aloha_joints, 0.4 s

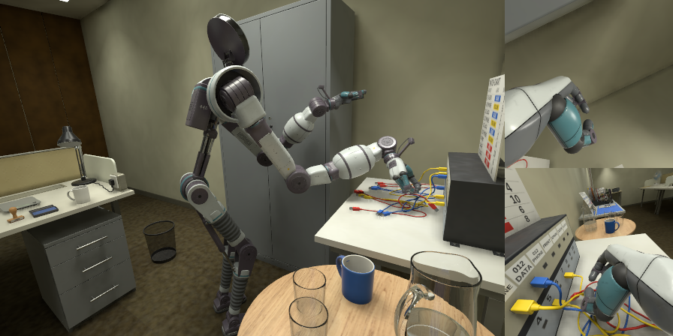R joints 49 5 21 83 -60 -105 132, 652 -626 862, 26 -61 -75, -93 -37 -3, 7, tips 25 39 134, 26 78 135, 9 54 93. L joints 59 -2 -43 108 -22 -49 133, 753 -246 1279, 49 -85 18, -87 -50 0, 7, tips 24 -39 133, 26 -78 135, 9 -54 93. Torso joints 493. Base. Camera -328 -1248 1251, 37 90 -24, 92 -40 -7
[1.023, -0.035, -0.746, 1.891, -0.387, -0.850, 2.317, 0.06, 0.024, -0.039, 0.133, 0.026, -0.078, 0.135, 0.009, -0.054, 0.093, 0.853, 0.092, 0.372, 1.454, -1.052, -1.834, 2.304, 0.06, 0.025, 0.039, 0.134, 0.026, 0.078, 0.135, 0.009, 0.054, 0.093, 0.493, 0.000, 0.000, 0.000]

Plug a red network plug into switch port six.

[1.023, -0.035, -0.746, 1.891, -0.387, -0.850, 2.317, 0.05, 0.024, -0.040, 0.133, 0.026, -0.078, 0.135, 0.009, -0.054, 0.092, 0.853, 0.094, 0.382, 1.411, -1.043, -1.802, 2.338, 0.05, 0.025, 0.039, 0.133, 0.026, 0.077, 0.135, 0.009, 0.054, 0.092, 0.493, 0.000, 0.000, 0.000]
